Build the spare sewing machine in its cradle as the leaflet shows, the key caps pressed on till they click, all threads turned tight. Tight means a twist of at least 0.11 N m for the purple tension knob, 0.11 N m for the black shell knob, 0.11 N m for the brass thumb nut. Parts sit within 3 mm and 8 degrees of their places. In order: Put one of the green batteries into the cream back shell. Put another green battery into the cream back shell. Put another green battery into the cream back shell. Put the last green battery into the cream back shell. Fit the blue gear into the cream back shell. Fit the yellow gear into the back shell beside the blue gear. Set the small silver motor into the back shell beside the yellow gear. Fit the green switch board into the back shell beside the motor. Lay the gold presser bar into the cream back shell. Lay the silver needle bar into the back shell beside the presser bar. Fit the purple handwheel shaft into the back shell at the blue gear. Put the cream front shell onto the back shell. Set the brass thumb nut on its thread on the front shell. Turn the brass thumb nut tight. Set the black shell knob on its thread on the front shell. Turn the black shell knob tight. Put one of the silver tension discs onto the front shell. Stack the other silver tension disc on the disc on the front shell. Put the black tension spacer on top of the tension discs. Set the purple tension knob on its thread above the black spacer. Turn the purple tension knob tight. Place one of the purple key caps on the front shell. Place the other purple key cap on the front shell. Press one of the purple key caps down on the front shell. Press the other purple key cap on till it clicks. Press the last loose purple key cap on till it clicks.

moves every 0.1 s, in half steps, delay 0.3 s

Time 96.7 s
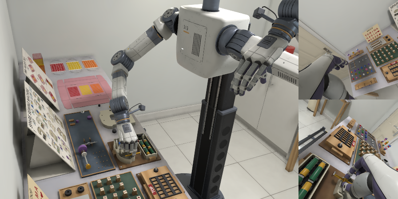C528 R483699501507599490537488408002t515535624i516558625m506545563r490542556l478541551e464633605 L566578430500600500585500553096t515512623i521394624m504394625r487393622l472396602e643589452

Ri499502500m500499507r500499506l501499505
Ri499502500m500499505r500499505l501499504
Rt500499500m500498505
Ri500501500m500498504r500500502l500500502
R498488501t500498500i500502500r500500502
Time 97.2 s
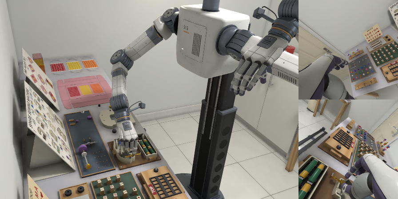C528 R483697501507599490537488408005t515532624i515561625m507544567r490541560l478540554e463632606 L567578430500600500585500553096t515512623i521394624m504394625r487393622l472396602e643589452

R496468502m500500502r500500502l500500502
R477452507501500502500m500501502r500500502l500500502
R445446519r500500502
R414456530503500501500r500500502l500500502
R395476541504498503500m499501501l501500501
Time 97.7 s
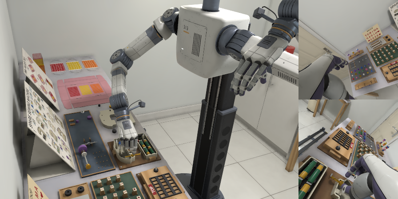C528 R482693501507599490537488408007t515530624i515564625m507542572r490541563l478540557e461630607 L567578430500600500585500553096t515512623i521394624m504394625r487393622l472396602e643589452

R383492544504498503500
R381500543504498503500m500501501e484474517
R381504541504500503500
R380510542505500504500
R387524542
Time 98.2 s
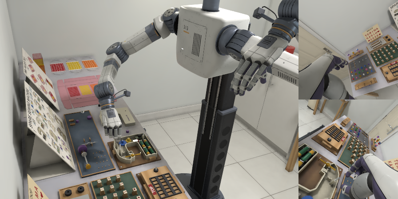C528 R459686510505600493538491408008t515530624i515564625m506543574r490541566l479540559e456623613 L566578430500600500585500553096t515512623i521394624m504394625r487393622l472396602e643589452

R400540538502498504500
R421548530
R447542518
R468526512
R488512506
